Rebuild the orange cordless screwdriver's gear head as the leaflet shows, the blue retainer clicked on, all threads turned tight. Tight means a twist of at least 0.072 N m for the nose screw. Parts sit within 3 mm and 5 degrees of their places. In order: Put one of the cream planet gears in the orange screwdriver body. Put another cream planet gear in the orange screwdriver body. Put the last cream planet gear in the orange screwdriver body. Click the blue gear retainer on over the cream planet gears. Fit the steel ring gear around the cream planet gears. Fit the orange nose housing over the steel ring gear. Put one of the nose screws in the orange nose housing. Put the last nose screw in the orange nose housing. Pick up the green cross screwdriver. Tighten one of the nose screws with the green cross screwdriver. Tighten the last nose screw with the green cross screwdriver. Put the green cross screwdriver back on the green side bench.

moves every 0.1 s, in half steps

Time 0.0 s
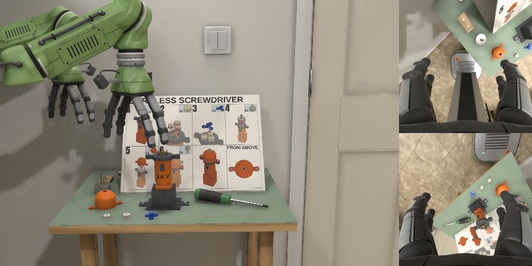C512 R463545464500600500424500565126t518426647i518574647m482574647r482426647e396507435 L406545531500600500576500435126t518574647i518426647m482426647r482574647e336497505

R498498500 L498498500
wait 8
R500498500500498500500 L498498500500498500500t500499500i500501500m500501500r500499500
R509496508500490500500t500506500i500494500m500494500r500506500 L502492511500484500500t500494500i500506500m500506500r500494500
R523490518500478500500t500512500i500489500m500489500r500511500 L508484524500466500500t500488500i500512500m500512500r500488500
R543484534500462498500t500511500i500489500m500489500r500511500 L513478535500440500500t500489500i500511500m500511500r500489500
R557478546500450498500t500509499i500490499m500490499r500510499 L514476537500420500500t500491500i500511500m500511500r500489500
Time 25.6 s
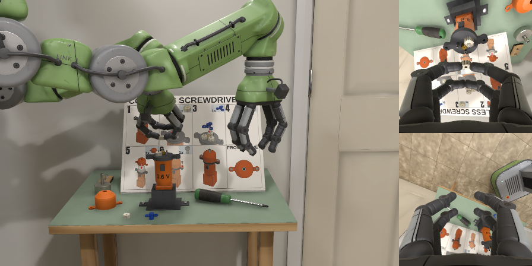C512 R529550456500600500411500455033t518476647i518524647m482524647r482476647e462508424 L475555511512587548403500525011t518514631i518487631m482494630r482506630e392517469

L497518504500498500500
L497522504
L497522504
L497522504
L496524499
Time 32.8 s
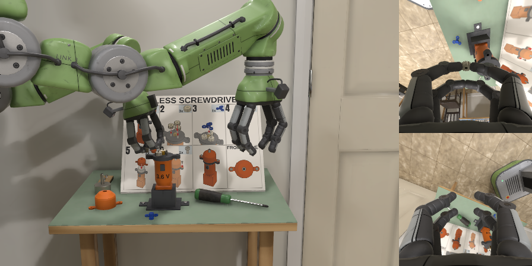C512 R529550456500600500411500455033t518476647i518524647m482524647r482476647e462508424 L470561493526596493525500597010t518514630i518488630m482494630r482506629e380522474

L560470542498536498500t500498499
L545478532499536496500t500497499i500505498m500504498
L529486521501528496500t500496498i500506497r500495497
L516490513501520496500i500507497m500505497
L507494505i500506497
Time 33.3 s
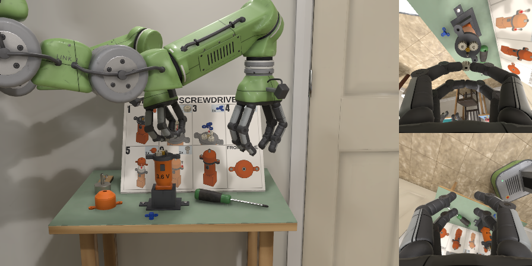C512 R529550456500600500411500455033t518476647i518524647m482524647r482476647e462508424 L480557500526596486549500587010t518514630i518488630m482494630r482506630e393512481

L502498502t500498499i500504499m500502499r500498499
hold
Li500504498
hold
hold
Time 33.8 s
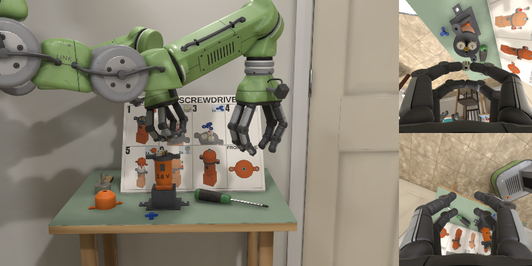C512 R529550456500600500411500455033t518476647i518524647m482524647r482476647e462508424 L481557500526596486549500587011t518514630i518487631m482494630r482506630e393512482

L496508499
L496518501
L496524501
L498522502
L496524499
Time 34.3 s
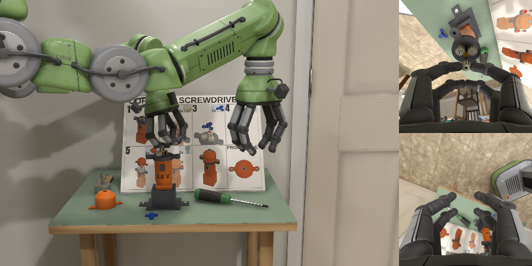C512 R529550456500600500411500455033t518476647i518524647m482524647r482476647e462508424 L480562500526596486548500587011t518514630i518487631m482494630r482506630e393513482

L496524499
L496520499
L498514500
L498508500
L498506500
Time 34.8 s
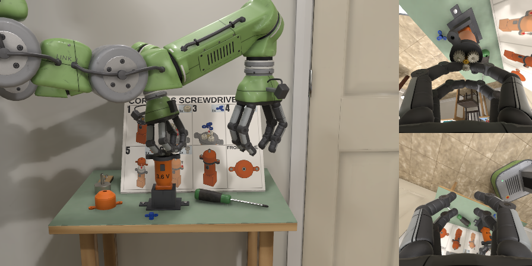C512 R529550456500600500411500455033t518476647i518524647m482524647r482476647e462508424 L480566500526596486548500587011t518514630i518487631m482494630r482506630e392515482

hold
hold
hold
hold
hold
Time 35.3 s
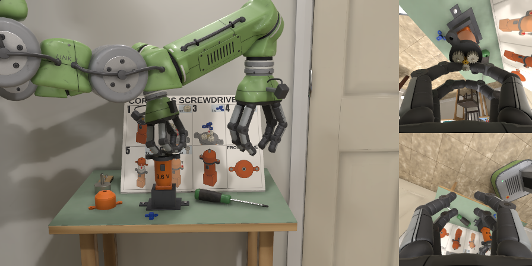C512 R529550456500600500411500455033t518476647i518524647m482524647r482476647e462508424 L480566500526596486548500588011t518514630i518487630m482494630r482506630e392515482

Lm500503498r500497498
Lt500497499i500505498m500504498r500496498
Lt500496498i500506497m500505497r500495497
Li500507497
Lt500495498i500508496m500506497r500494497
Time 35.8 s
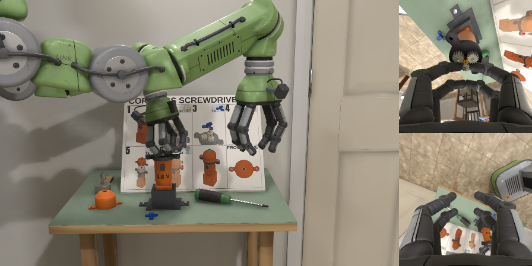C512 R529550456500600500411500455033t518476647i518524647m482524647r482476647e462508424 L480566500526596486548500588010t518513630i518487630m482494630r482506630e392515482

Li500509495m500507496r500493496
hold
hold
Lt500496498i500507497m500506497r500495497
Lt500497498m500505497
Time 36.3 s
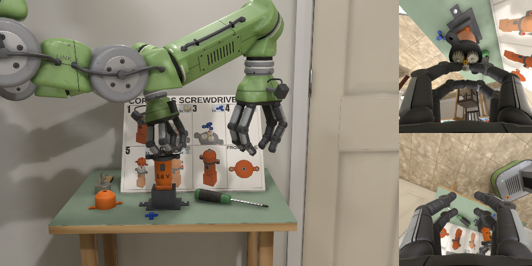C512 R529550456500600500411500455033t518476647i518524647m482524647r482476647e462508424 L480566500526596486548500588010t518513630i518487630m482494630r482506630e392515482

Lt500499499i500504498m500502499r500498499
Lt500498499i500505498r500497499
Lm500503499
hold
Lm500504498r500496498
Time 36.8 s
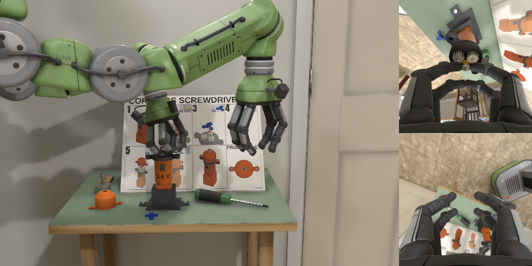C512 R529550456500600500411500455033t518476647i518524647m482524647r482476647e462508424 L480566500526596486548500588011t518514630i518487630m482494630r482506630e392515482

Lt500498499i500504498m500503498r500497498
hold
hold
hold
hold
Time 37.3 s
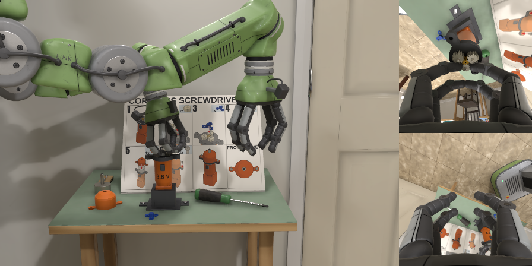C512 R529550456500600500411500455033t518476647i518524647m482524647r482476647e462508424 L480566500526596486548500588011t518514630i518487630m482494630r482506630e392515482

hold
hold
hold
hold
hold
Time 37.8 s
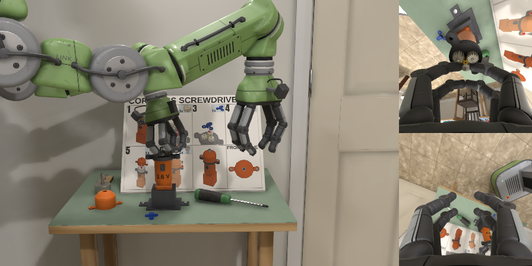C512 R529550456500600500411500455033t518476647i518524647m482524647r482476647e462508424 L480566500526596486548500588011t518514630i518487630m482494630r482506630e392515482

hold
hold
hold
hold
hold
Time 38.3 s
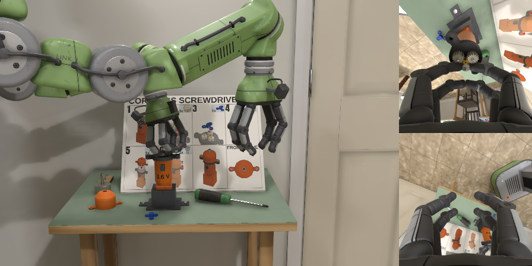C512 R529550456500600500411500455033t518476647i518524647m482524647r482476647e462508424 L480566500526596486548500588011t518514630i518487630m482494630r482506630e392515482

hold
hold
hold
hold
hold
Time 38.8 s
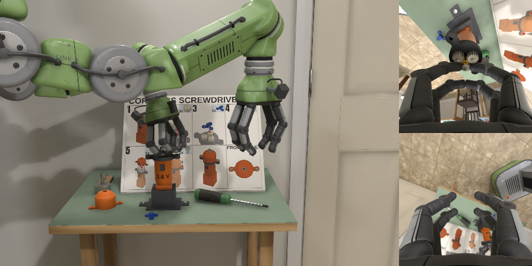C512 R529550456500600500411500455033t518476647i518524647m482524647r482476647e462508424 L480566500526596486548500588011t518514630i518487630m482494630r482506630e392515482

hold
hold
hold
R507488505 L496498499t500499499i500503499m500502499r500498499
R518478511 L496496499t500499500i500501500m500501500r500499500
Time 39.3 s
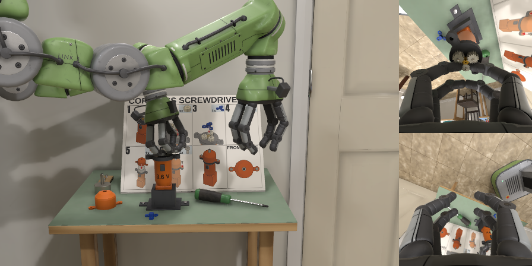C512 R530548456500600500411500455033t518476647i518524647m482524647r482476647e462508424 L480566500526596486548500588011t518514630i518487630m482494630r482506630e392515482

R528470515e519488509 Lt500501500i500499500m500499500r500501500e502488500
R530470515 Lt500502500i500498500m500498500r500502500
R532466515 L498498500t500502500i500498500m500498500r500502500
R528468515 L496498499t500503500i500497500m500497500r500503500
R521474510500500498500 L498490500t500506500i500494500m500490500r500510500
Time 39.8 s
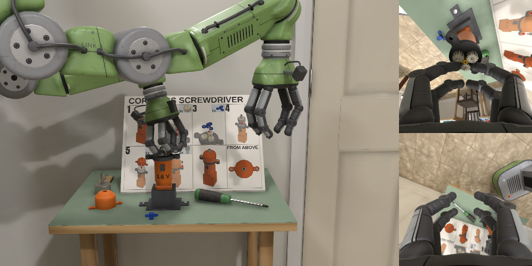C512 R538541460499600500411499455033t518476647i518524647m482524647r482476647e471501429 L480566500526596486548500587018t518517630i518484631m482490630r482510630e392513481

R513482506 L496480499t500503500m500490500r500510500
R506490503 L494462497i500498500
L493448493500498500500
L485456483501486504500
L476474472501466508500r500501500
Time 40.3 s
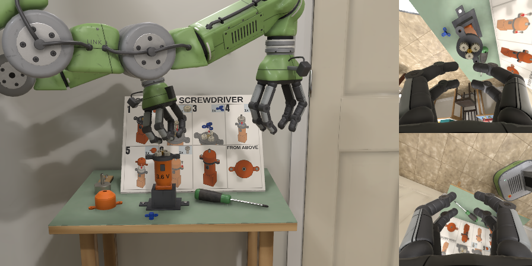C512 R540540461500600500411500455033t518476647i518524647m482524647r482476647e473499430 L479557498525596488542500591023t518520630i518480631m482481630r482519630e392512481

L469500465502440512500
L470516463504418513500
L471526465506406511500
L473530465509402508500
L477534468510402504500
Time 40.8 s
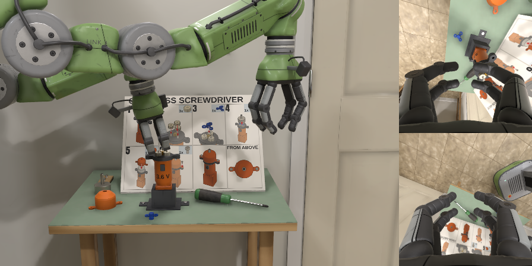C512 R540540461500600500411500455033t518476647i518524647m482524647r482476647e473499430 L471562490517598510468496595023t518520630i518480631m482481630r482519630e387518471

L477538470512404498500
L480538474513404492500
L482542477516404488500
L487544482517406485500
L488548486517410481500
